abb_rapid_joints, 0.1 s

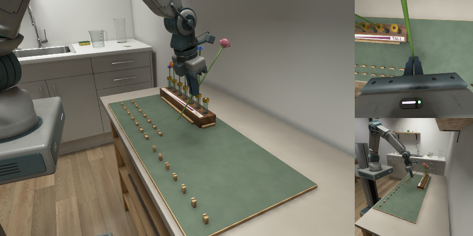R joints 30 33 35 108 -21 31 0, 597 0 1009, 24 12 -96, 27 -96 -5, 3. Torso joints 588. Base. Camera 312 -679 1273, 28 85 -44, 95 -33 -2
MoveAbsJ [30.0,33.3,34.8,108.0,-21.5,31.3,0.2], vmax, fine, tool0;
g_MoveTo 3.3;
Set_torso [588.0];
Set_base [0.0,0.0,0.0];

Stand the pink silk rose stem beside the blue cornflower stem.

MoveAbsJ [31.5,30.0,37.1,113.4,-21.5,13.5,-0.7], vmax, fine, tool0;
g_MoveTo 0.1;
